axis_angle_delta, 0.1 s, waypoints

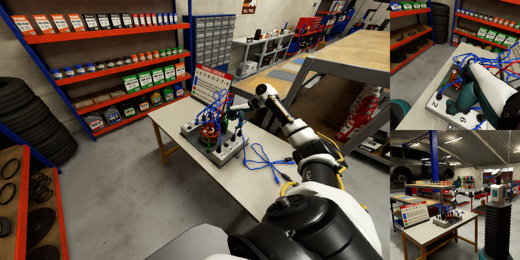R 451 -486 258, -12 43 -90, 96 28 0, 39, tips 15 9 118, 15 83 118, 6 43 74, -10 40 67, -21 39 59. Base. Head -30 42. Camera 65 -48 725, 64 -37 -67, -50 -87 0

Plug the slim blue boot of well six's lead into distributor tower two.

position: -3.6 -4.5 -0.5; rotation: 0.08 -0.17 0.98 6.4; gripper: 2.6; thumb: 0.1 1.1 -1.2; index: 0.1 -1.0 -1.1; middle: 0.0 0.0 0.0; ring: 0.0 0.0 0.0; little: 0.1 0.0 0.0
head: 0.2 0.1
